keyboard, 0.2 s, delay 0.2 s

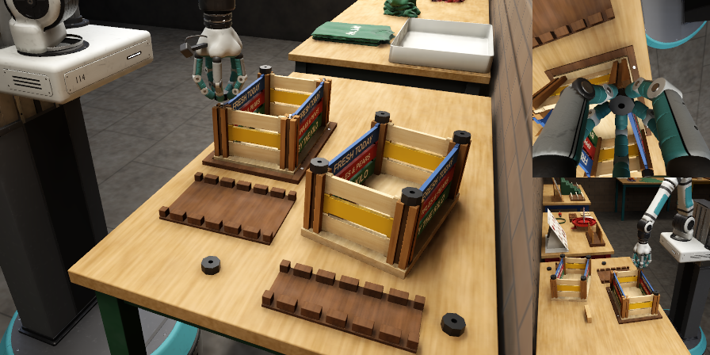R -102 379 1023, 0 100 0, 3 0 100, 27, tips 0 -21 146, 21 -7 146, 13 17 146, -13 18 146, -20 -7 146. Base. Camera 558, 0 51 86, 100 0 0

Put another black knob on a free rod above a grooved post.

> f7 x15
